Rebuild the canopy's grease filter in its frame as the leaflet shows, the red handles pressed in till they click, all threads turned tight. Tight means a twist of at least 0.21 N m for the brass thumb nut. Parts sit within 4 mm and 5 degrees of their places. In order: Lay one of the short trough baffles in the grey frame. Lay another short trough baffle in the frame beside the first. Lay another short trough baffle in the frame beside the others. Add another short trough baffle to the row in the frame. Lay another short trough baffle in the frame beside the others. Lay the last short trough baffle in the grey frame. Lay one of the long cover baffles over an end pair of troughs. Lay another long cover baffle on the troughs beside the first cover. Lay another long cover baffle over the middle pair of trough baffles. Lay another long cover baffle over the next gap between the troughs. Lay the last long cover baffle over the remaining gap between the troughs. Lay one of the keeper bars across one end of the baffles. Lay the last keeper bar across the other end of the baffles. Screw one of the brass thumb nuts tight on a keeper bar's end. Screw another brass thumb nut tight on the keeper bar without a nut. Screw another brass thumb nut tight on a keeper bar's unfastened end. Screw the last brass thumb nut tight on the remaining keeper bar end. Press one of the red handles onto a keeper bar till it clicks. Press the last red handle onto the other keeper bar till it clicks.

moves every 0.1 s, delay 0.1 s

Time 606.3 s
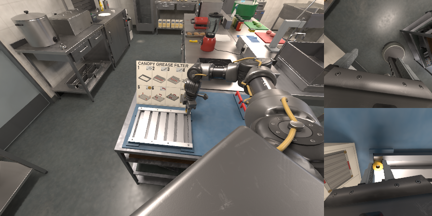C548 R542664391501600500507500400026e588571360 L349598241500600500582500557110e362508184 E465548

R501500500500523500500
R501500500501523500500
R501500500501523500500
R501500500500524500500e499498501
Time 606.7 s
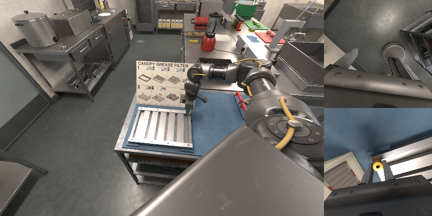C548 R542664391500600500474500404026e588572360 L349598241500600500582500557110e362508184 E465548

R501500500500524500500
R501500500500524500500
R501500500500524499500
R501500500500523499500
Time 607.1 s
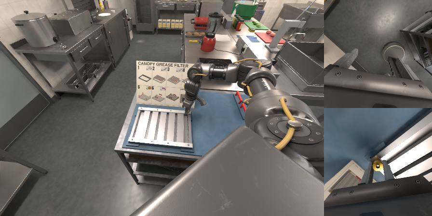C548 R542664391500600500447500415026e588572360 L349598241500600500582500557110e362508184 E465548

R500500500500518500500
R500500500500495500500
hold
hold
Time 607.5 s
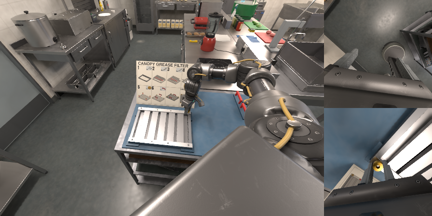C548 R542664391501600500433500426026e588573360 L349598241500600500582500557110e362508184 E465548

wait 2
R500500500500502500500
R500500500500505500500
R500500500500505500500
hold
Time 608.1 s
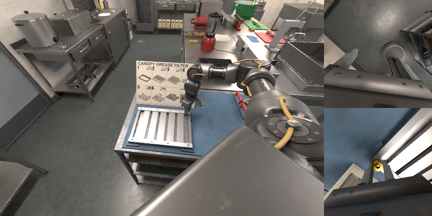C548 R542664391501600499435500424026e587573360 L349598241500600500582500557110e362508184 E465548

R500500500500502500500
hold
hold
R500500500500501500512
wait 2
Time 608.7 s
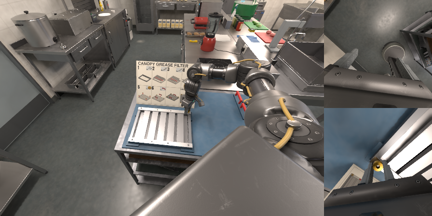C548 R542664391501600499434500425026e587573360 L349598241500600500582500557110e362508184 E465548

hold
R501495500
R501486499
R504482497e508485499
